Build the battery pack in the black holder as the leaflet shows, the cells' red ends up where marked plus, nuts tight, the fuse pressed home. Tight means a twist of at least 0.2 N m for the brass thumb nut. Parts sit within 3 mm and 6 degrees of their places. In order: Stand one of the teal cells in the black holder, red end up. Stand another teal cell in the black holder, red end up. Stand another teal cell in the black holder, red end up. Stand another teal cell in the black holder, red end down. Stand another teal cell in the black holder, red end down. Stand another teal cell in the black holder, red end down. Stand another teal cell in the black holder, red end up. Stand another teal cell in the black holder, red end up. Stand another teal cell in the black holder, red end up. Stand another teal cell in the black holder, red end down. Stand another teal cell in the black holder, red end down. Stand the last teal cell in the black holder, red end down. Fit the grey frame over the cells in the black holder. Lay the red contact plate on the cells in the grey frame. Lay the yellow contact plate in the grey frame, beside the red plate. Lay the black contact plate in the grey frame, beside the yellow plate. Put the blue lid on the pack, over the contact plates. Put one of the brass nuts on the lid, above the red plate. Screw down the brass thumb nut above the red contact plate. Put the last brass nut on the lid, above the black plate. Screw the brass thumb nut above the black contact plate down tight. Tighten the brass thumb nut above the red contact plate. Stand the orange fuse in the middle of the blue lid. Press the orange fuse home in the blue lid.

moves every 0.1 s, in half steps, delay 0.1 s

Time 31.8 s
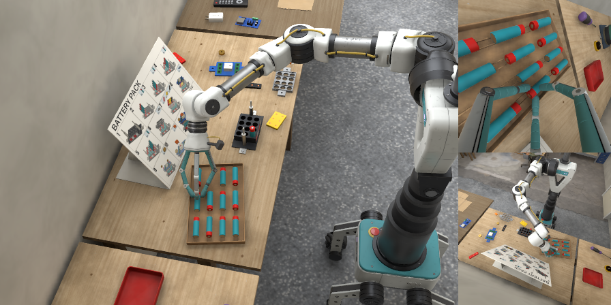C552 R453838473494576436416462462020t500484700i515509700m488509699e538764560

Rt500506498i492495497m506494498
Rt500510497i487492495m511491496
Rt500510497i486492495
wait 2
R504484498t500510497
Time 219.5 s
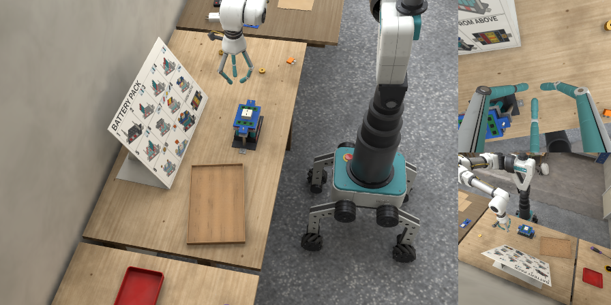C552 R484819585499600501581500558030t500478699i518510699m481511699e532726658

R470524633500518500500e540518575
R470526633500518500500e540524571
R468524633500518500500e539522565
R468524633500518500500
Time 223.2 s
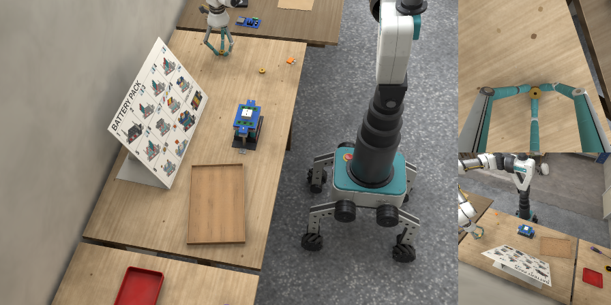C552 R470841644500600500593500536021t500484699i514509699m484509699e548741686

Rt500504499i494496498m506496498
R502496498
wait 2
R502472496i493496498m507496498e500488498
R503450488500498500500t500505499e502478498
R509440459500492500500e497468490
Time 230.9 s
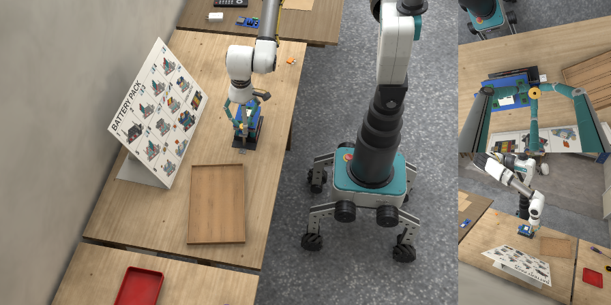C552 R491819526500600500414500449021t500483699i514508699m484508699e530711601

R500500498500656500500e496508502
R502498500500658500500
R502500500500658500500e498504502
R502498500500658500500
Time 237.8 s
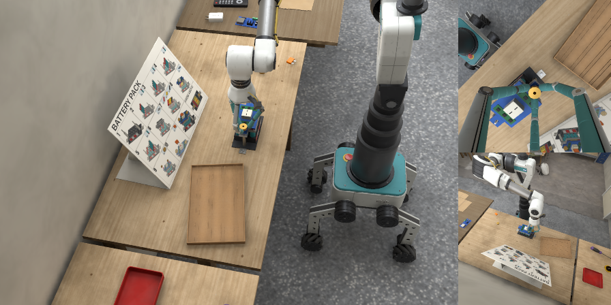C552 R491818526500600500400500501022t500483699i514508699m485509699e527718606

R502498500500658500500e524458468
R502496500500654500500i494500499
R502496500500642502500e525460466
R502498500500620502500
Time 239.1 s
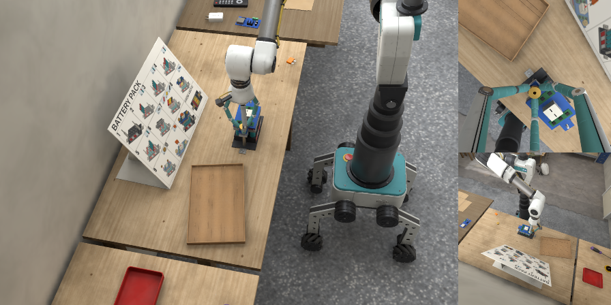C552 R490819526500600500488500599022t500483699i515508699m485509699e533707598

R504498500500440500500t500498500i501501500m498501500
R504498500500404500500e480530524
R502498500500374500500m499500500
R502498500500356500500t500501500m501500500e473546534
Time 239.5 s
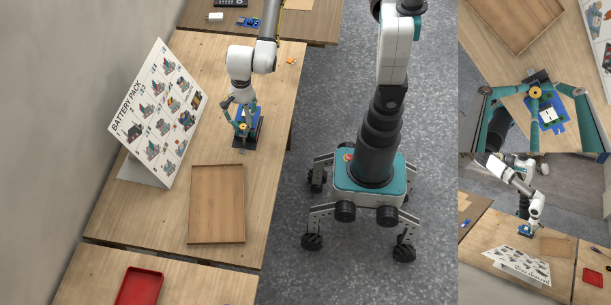C552 R491818526500600500461500592026t500481699i517510700m483510699e532709600

R502498500500348500500t500501500e474546530
R502498500500346500500i499499499
R502498500500344500500t500499500i501501499m499500500e478548528
R502498500500344500500i502501500e480548526
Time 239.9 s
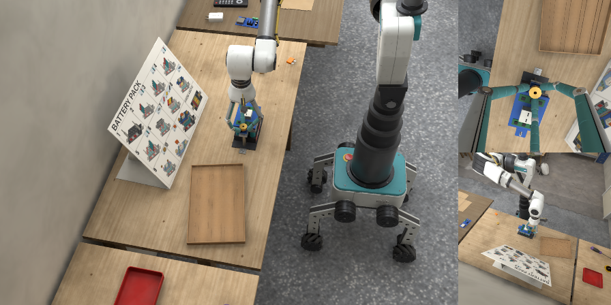C552 R491818526500600500406500533025t500482699i516509700m483510699e528716605

R502498500500342500500e483542519
R502498500500342500500t500499500
R502500500500342500500e487538515
R502500500500344500500m500500501
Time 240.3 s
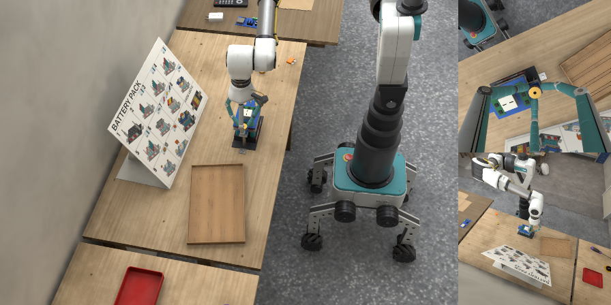C552 R491818526500600500409500458028t500481699i518510699m483510699e525723609

R500498500500344500500
R502498500500344500500e491534511
R500498500500344500500t500499501
R502498498500342502500e492530505
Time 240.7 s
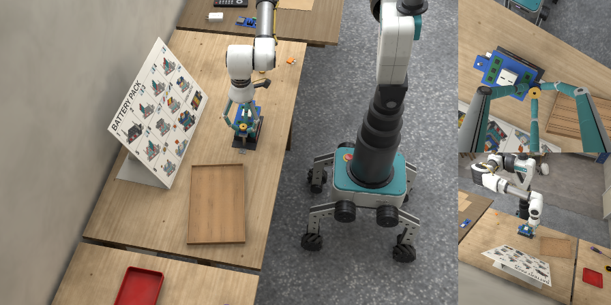C552 R491818526500600500474500403029t500480699i518510700m482510700e523729611

R502498498500342502500
R502498498500342502500e494526502
R502498498500344500500
R500498498500344500500e496522500
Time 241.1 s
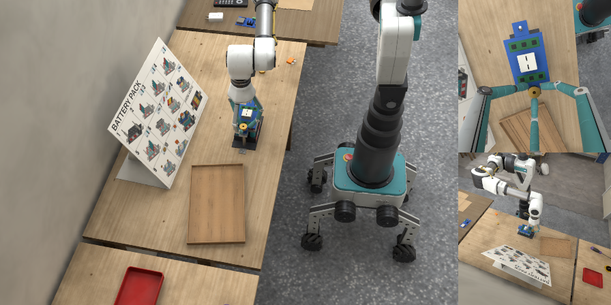C552 R491818526500600500567500425029t500479700i518510700m482510700e522734612

R502498498500344500500
R502500498500344502500e496520500
R502500498500342502500
R502498498500342502500e498516502
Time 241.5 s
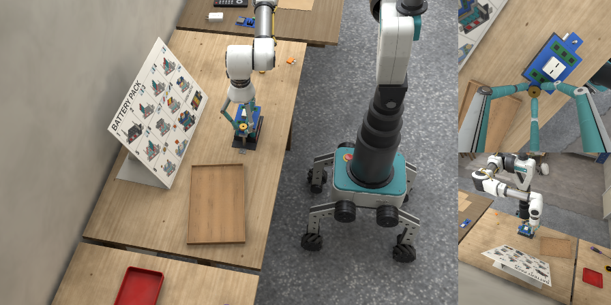C552 R491818526500600500600500503029t500479700i518510700m482510700e521737612

R502498498500346500500
R502498498500358500500
R502498500500380500500t500504500i497499500m503498500
R502500500500420500500t500504499i496498499m505498499
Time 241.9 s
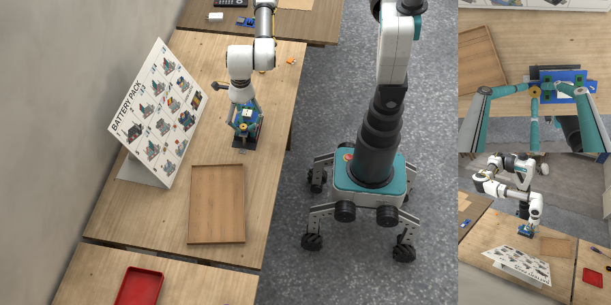C552 R491818526500600500563500578029t500479700i518510700m482510700e521740613

R502498500500464500500t500505498i494497498m507496498
R502498498500514502500t500502500i499499500m502499500e500494498
R502498498500556502500t500504499i496497499m505497498
R500498498500596500500
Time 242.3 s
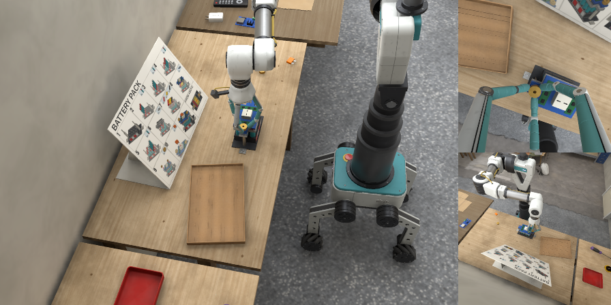C552 R491818526500600500535500594022t500483699i515509699m485508699e521742613

R500498500500626500500t500504499i494497498m505497498e502486496
R500498500500644500500
R502498500500652500500e504478498
R502498500500656500500i495498499
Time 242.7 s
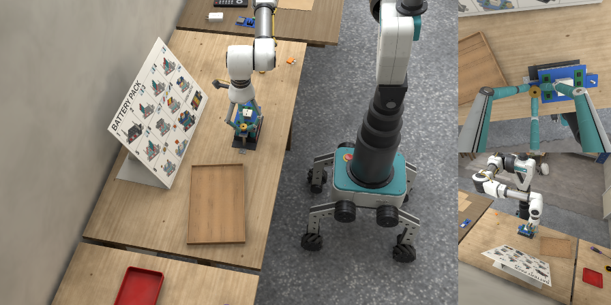C552 R491818526500600500584500555021t500483699i515509699m486508699e521739613

R502498500500656500500
R502498502500658500500e504478498
R504498502500658500500
R504498502500658500500e506472496
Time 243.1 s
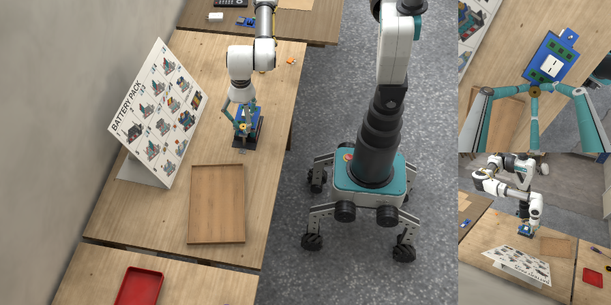C552 R491819526500600500596500471021t500483699i515509699m486508699e521736612

R504498500500656498500
R504498500500656498500e505476492
R504498500500656498500
R504498500500658500500e507470487
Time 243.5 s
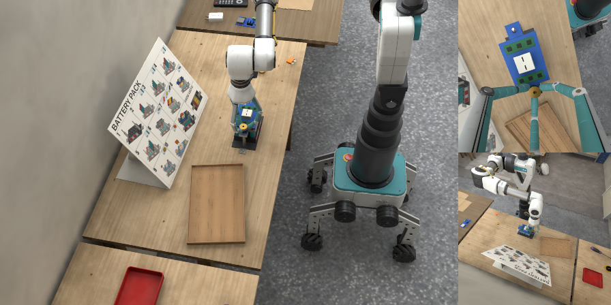C552 R490819526500600500539500408021t500483699i515509699m485508699e522732612

R506496498500658500500
R506496498500658500500
R504498498500656500500e511468485
R504498498500656500500
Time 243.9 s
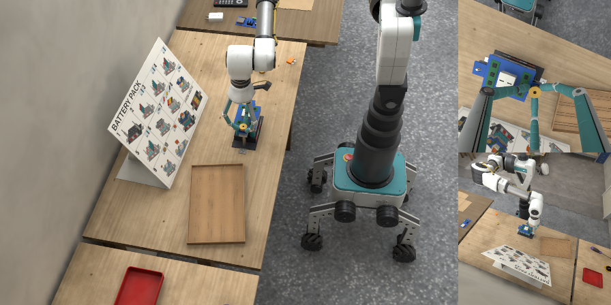C552 R491818526500600500453500412021t500483699i515509699m485509699e523727610

R504496498500656500500e513464481
R504498498500658500500
R502498498500658500500e516462479
R502496496500658500500
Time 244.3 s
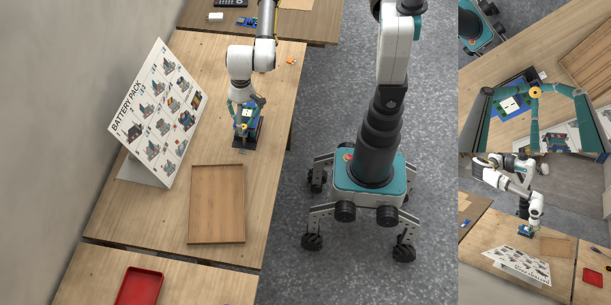C552 R491819526500600500402500479021t500484699i515509699m485509699e526721608

R502496498500658500500e520458470
R502498498500656500500
R502496498500654502500
R502498498500642502500t500502499i495499498m504496499e524462468
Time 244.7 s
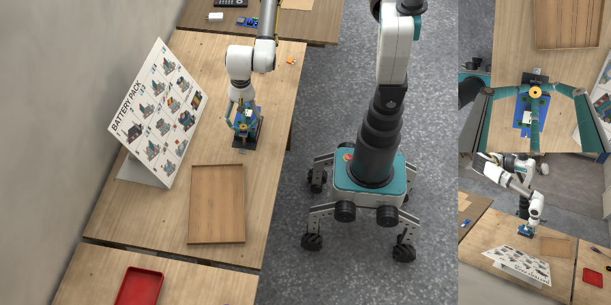C552 R491819526501600500422500562021t500484699i515509700m486509699e529714603

R500498498500622500500
R500496498500582500500i494498498
R500496498500544500500t500503499i493498498
Rm505496498
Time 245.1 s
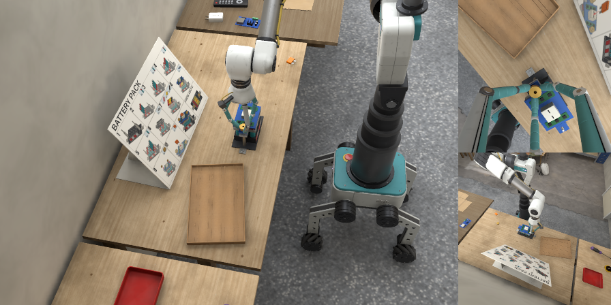C552 R491819526500600500481500598022t500484699i515510699m485509700e532708599

R502498500
Ri494497498
hold
Rt500501500i497499499m503498499
R502496500500496500500t500501500i500501500m500501500
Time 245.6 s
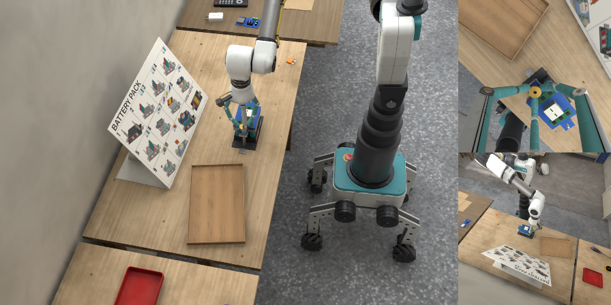C552 R491819526500600500488500599021t500484699i515510699m485508699e533708599

R502496500500480500500t500499500i501501500m499501500
R502498500500456500500t500498500i501501500m498501500e493512509
R502498500500422500500i502501500
R502498498500388502500i501501500
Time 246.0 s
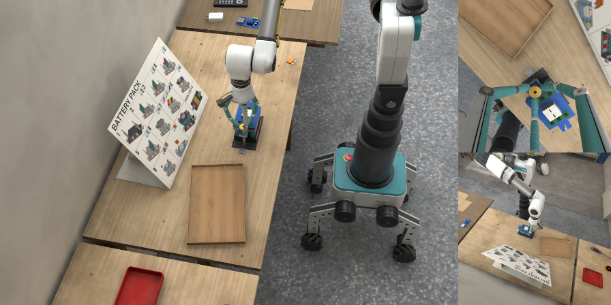C552 R491818526500600500479500598025t500482699i516511699m484509700e532709599

R502498498500364502500t500499500i501500500m499501500e474542528
R502498500500350500500t500499500m499501500
R502498500500346500500t500499500i501499500e476546526
R502498500500344500500t500499500
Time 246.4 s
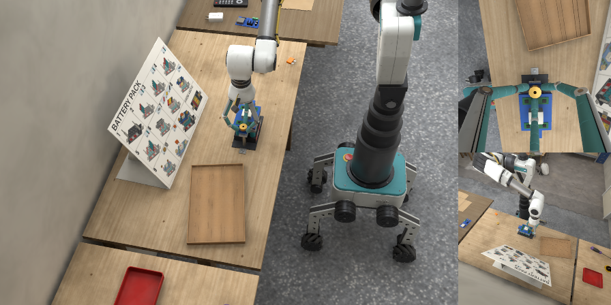C552 R491818526500600500421500562028t500480699i517511699m482510700e529714604

R502500500500344500500e482544523
R502500500500344500500
R502498500500344500500e483542517
R502498500500342500500
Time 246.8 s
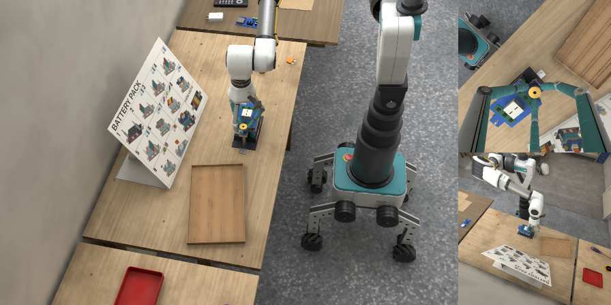C552 R491818526500600500402500479029t500479699i518510699m482511700e525721608

R502498500500342500500e489536515
R502498500500342500500
R502498500500344500500
R502500500500344500500e490536507
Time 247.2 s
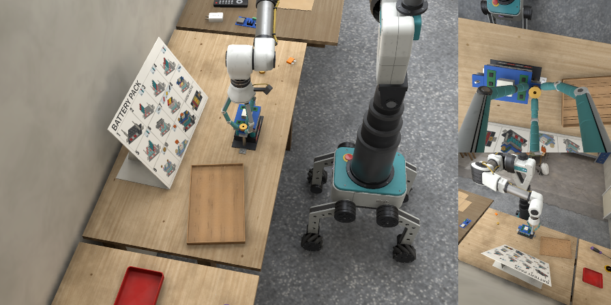C552 R491818526500600499454500411029t500479699i518510699m482511700e523727610

R500500498500344500500
R500498498500342502500e494524502
R502498498500342502500
R502498498500342502500
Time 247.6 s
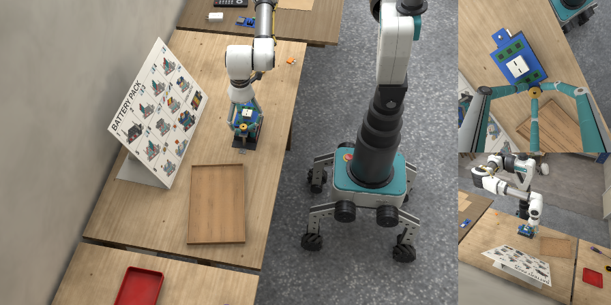C552 R491818526501600500539499408029t500479699i518510699m482511700e522733612

R502498498500344500500e496522500
R500498498500344500500
R502498498500344500500
R502498498500342500500e496524498
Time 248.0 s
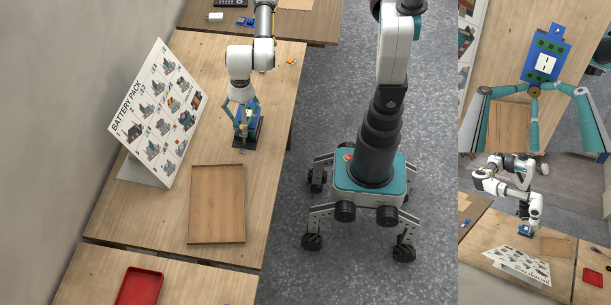C552 R491818526500600500596500471029t500479699i518510699m482511700e521736612

R502498498500342502500
R502498498500344502500e498514502
R502498498500352502500
R502498500500366500500
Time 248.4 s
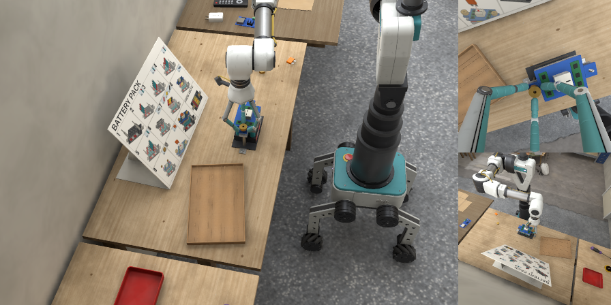C552 R491818526500600500583500555029t500479699i518510699m482511700e521740613

R502500500500398500500m501499500
Rt500504499i495497498m506496498
R502498498500490500500t500502500i498499500m502499500e500498498
R502498498500536500500t500501500i499499500m502499499e500494496
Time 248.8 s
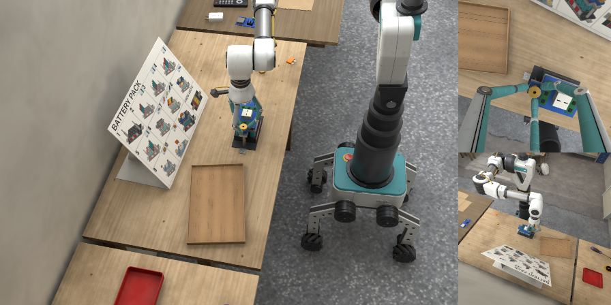C552 R491818526500600500538500592028t500480699i518510699m483510700e521742613

R502498498500576500500t500502499i497498499m504498498
R502498498500612500500t500502499i496498499m504497498e502488496
R502498500500636500500t500503500i496498499m505496499
R500498500500650500500t500502500e502484496
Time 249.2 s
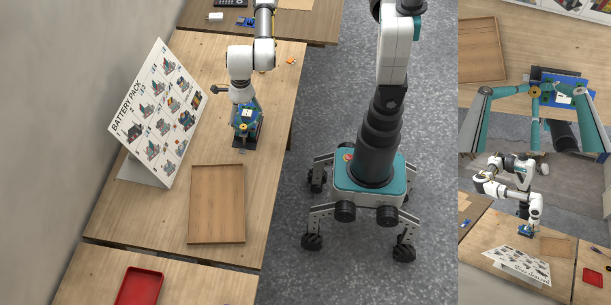C552 R491819526500600500563500577023t500482698i515508699m486510699e521741613

R500498500500656500500
R500498500500656500500m503496499e504478498
R502498500500656500500m504495498
R502498500502658500500
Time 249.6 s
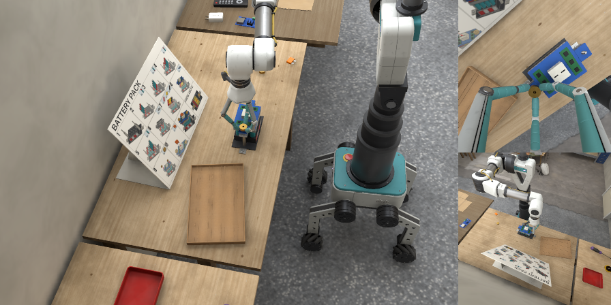C552 R491818526500600500600500504022t500483699i515508699m486510699e521738613

R502498500502658500500e503482492
R502498500500658500500i497499499
R502498500500656500500e506474498
R502498500500656500500
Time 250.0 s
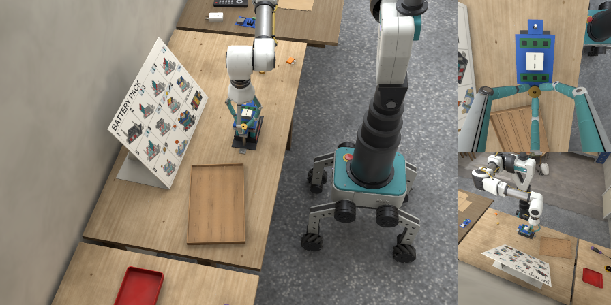C552 R491818526500600500566500425022t500482699i515508699m486510699e522734612

R502498500500658500500e508470493
R504498500500658500500i496499499
R504498500500658500500e509466491
R504498500500656500500
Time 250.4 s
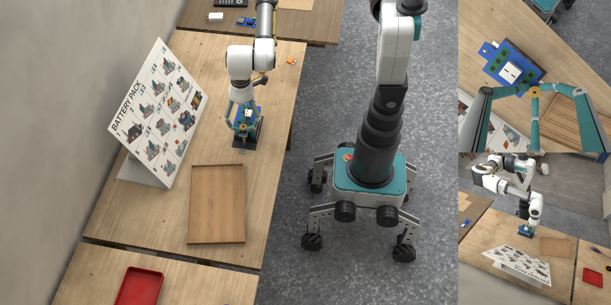C552 R490819526500600500485500401022t500483699i515508699m486510699e523730611

R504496498500656500500
R504498498500658500500
R504498498498658500500e513462483
R504496500500658500500
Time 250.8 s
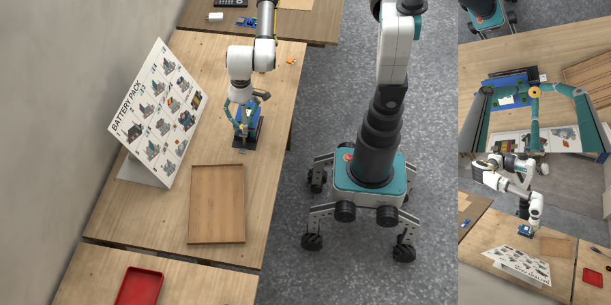C552 R491819526500600500414500449022t500483699i515508699m485510699e524725609

R504496498500656500500m504494498e518456477
R502498498500656500500
R502498498500656500500e520460470
R502496498500658500500
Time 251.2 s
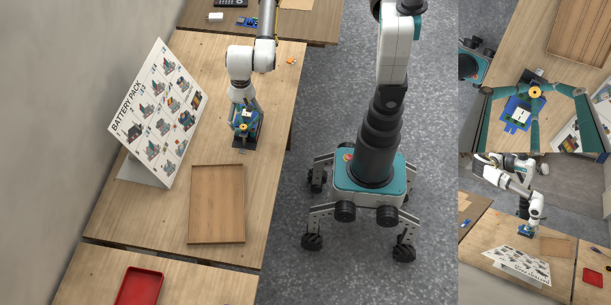C552 R491819526500600500406500533022t500483699i515509699m485510699e527718606

R502496498500650502500m504496498
R502496498500634502500m505498499e524462470
R502498500500602502500
R500496498500562500500
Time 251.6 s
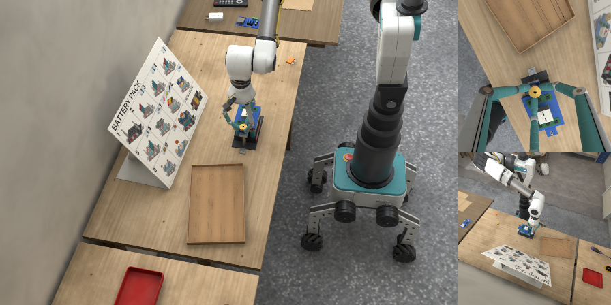C552 R491819526500600500454500589022t500483699i516508699m485508699e531711601

hold
R500498500
hold
hold
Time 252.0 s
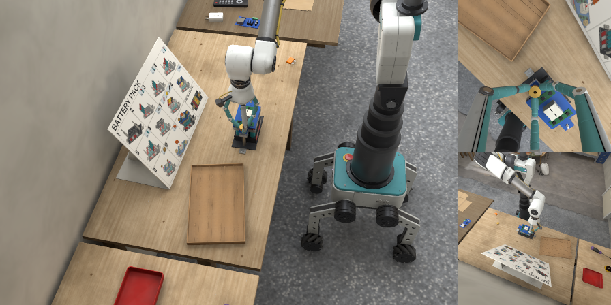C552 R491818526500600500488500599022t500483699i516508699m485509699e532709599

R502498500500498502500i497500500m504498499
R502498500500492502500t500501500i499500500m501499500
R502498500500468500500t500499500i501500500m499500500
R502498500500440500500i501501500m499501500
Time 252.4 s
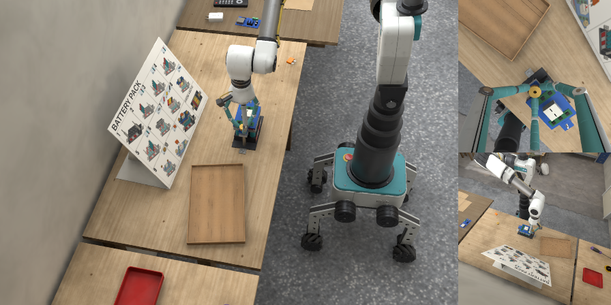C552 R491818526499600500485500599023t500483699i516508699m485509700e532708599

R502498500500404500500t500498500i501501500m499501500e480532524
R502498500500374500500t500499500
R502498498500356500500e478542528
R502500500500348500500
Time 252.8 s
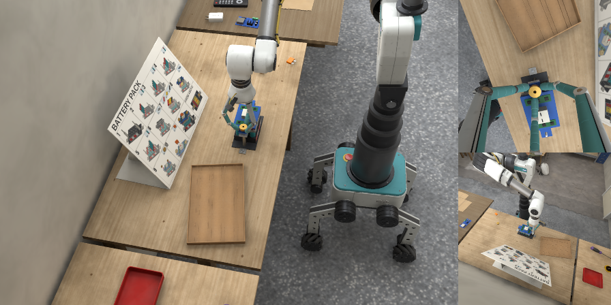C552 R491818526500600500436500577026t500481699i517509699m484510700e530713603

R502498500500344500500t500499500m499501500e480544528
R504500500500344500500
R502498500500344500500e481544517
R502500500500344500500i501501500
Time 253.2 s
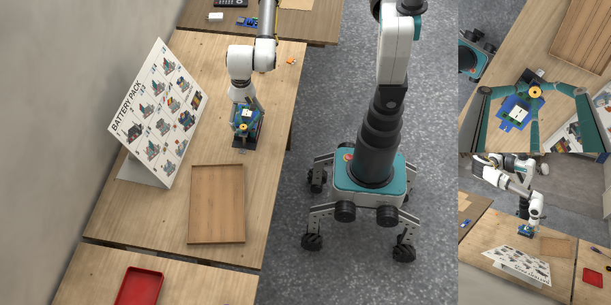C552 R491818526500600500400500501027t500480699i517509699m483511700e526720607

R502498500500342500500m499500500e487538513
R502500500500342500500t500499500
R500498498500342500500e491534509
R500498500500344500500
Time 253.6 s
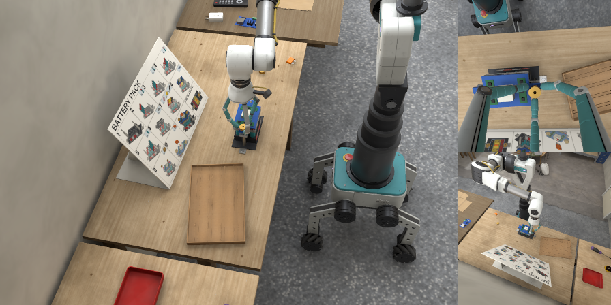C552 R491819526500600500436500424029t500479699i518510699m482511700e524726610

R500498498500344502500
R502500498500344500500e492532503
R502500498500342500500
R502498498500342500500
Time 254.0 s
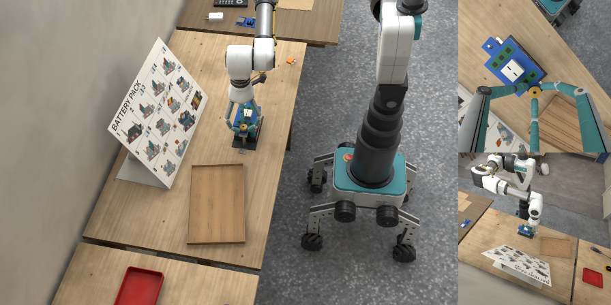C552 R491819526501600500517500402029t500479699i518510699m482511700e522731611

R502498498500342502500e494526500
R502498500500344502500
R502498498500344502500e496520500
R502500498500344500500
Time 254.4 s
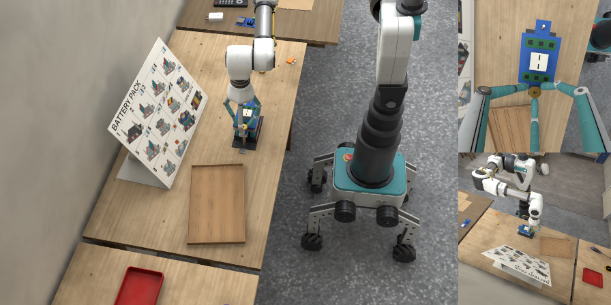C552 R491819526500600500587500451029t500479699i518510699m482511700e521736612

R502500498500342500500e498518502
R502500498500342500500
R502498498500342500500
R502498498500346502500e498516502
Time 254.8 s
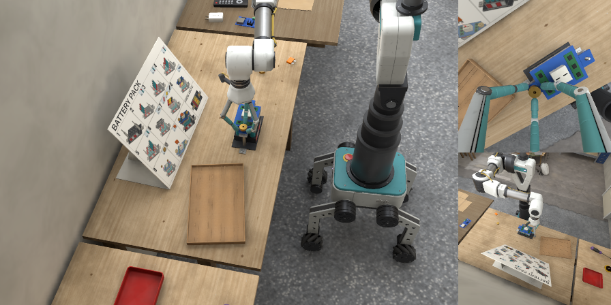C552 R491819526500600500593500536029t500479699i518510699m482511700e521739612

R502498500500360502500
R504498500500380500500t500501501i498499500m503498500
R502498498500420500500t500504501i496498500
R500498498500464500500t500501500i498499500
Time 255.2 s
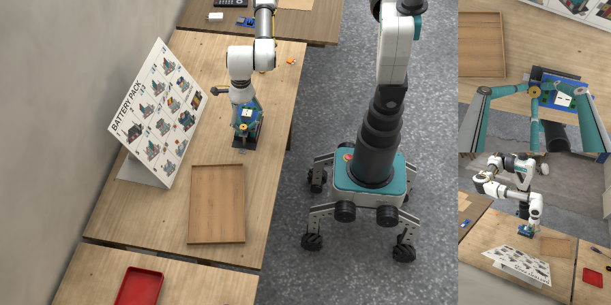C552 R491819526500600500543500590027t500480700i517510699m483510700e521741613

R500498498500514500500t500505498i494497498m506496498
R502498498500556500500t500501500i499499500m502499500e500494496
R502500498500596500500i499499500
R502498500500626500500t500502500i496499499m504496499e502482500
